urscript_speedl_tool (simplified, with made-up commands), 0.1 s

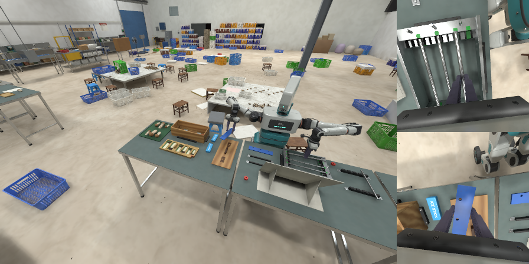R 310 883 1204, -10 99 -11, 76 0 -65, 49. L 921 938 899, 4 100 -2, 39 0 92, 11. Base. Camera 1007, -1 59 80, 100 1 0

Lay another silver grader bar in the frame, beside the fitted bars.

right: speedl(in_tool([0.000, 0.000, 0.000, 0.00, 0.00, 0.00]), a=5)
right: rq_move(178)
left: speedl(in_tool([0.000, 0.001, 0.041, 0.00, 0.00, 0.00]), a=5)
left: rq_move(255)
set_base([0.000, 0.000, 0.00])
